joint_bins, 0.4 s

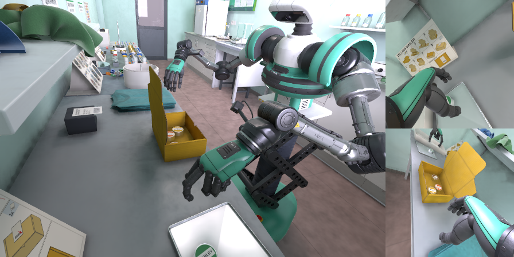R joints 28 48 -3 112 77 -83 -27, 489 -254 931, 5 7 -100, 61 78 9, 62, tips 15 8 124, 21 85 126, 4 85 125, -13 86 122, -27 88 109. L joints 30 49 -5 101 41 -72 16, 581 385 905, 11 1 -99, -99 -7 -11, 73, tips 15 -3 124, 24 -91 125, 6 -91 125, -10 -40 66, -21 -39 59. Torso joints 224. Base. Camera 733 662 1244, -31 -81 -50, -95 32 7

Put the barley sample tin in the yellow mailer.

128 128 128 128 128 128 128 165 128 128 128 128 128 128 128 128 128 128 128 128 128 128 128 137 125 129 77 122 152 117 193 128 128 128 128 128 128 128 128 128 128 128 128 128 128 128 128 128 128 128
